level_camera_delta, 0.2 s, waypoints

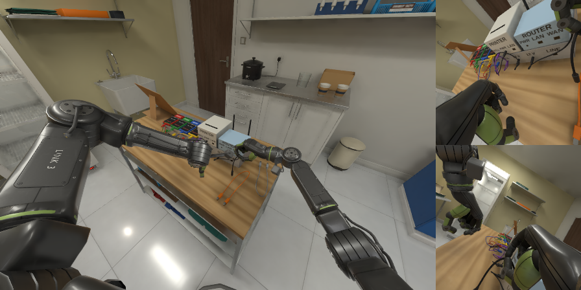R 84 453 482, -64 72 27, -57 -68 47, 0, tips 17 36 107, 20 49 108, 6 46 63, -10 43 55, -22 42 50. L -76 499 428, -8 100 -2, 20 0 -98, 12, tips 18 -28 106, 18 -66 108, 7 -44 74, -10 -40 66, -21 -39 59. Base. Head 16 39. Camera 627, 0 63 77, 100 0 0

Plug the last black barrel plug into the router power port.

R483491501500496500501t501511494i502489492m500500500r500500500l500500500 L499503489500525512500t500500500i500500500m500501500r500500500l501500499 B500500500
